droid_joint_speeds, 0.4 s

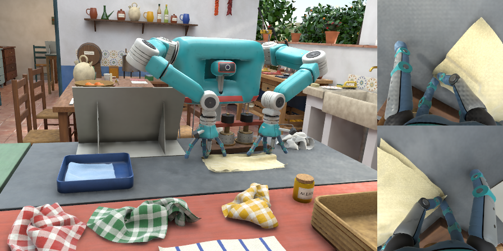R joints 82 48 -103 105 -97 59 79, 413 -191 18, -1 0 -100, -100 8 1, 0, tips 0 -4 123, 75 0 122, 0 7 126, -75 0 122. L joints 86 26 -100 86 -91 63 73, 441 65 18, 0 1 -100, 100 -8 0, 0, tips 0 1 122, 81 0 120, 0 -9 125, -82 0 119. Torso joints 477. Base. Camera 1489 -644 452, -91 32 -26, 32 95 4

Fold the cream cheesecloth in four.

[0.00, 0.00, 0.00, 0.00, 0.00, 0.00, 0.00, 1.00, 0.000, 0.000, 0.000, 0.000, 0.000, 0.000, 0.000, 0.000, 0.000, 0.000, 0.000, 0.000, 0.00, 0.03, -0.02, 0.10, -0.04, -0.01, 0.08, 1.00, 0.000, 0.000, 0.000, 0.000, 0.000, 0.000, 0.000, 0.000, 0.000, 0.000, 0.000, 0.000, 0.000, 0.000, 0.000, 0.000]
